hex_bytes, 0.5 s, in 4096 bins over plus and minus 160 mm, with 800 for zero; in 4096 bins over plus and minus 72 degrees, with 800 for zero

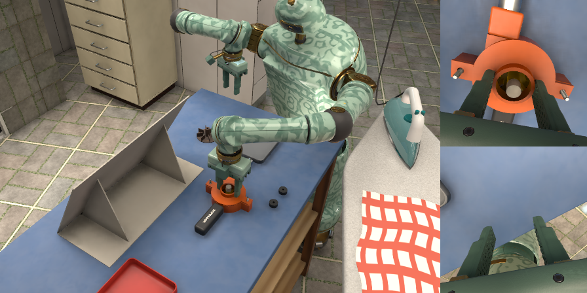R 40 809 1258, -1 100 -1, -63 0 78, 48. L 24 854 802, 0 100 -1, 84 0 -54, 47. Base. Camera 1722, 0 66 76, 100 0 0

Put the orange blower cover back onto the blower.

8008008008008008009128027FD80C805802801700800800800
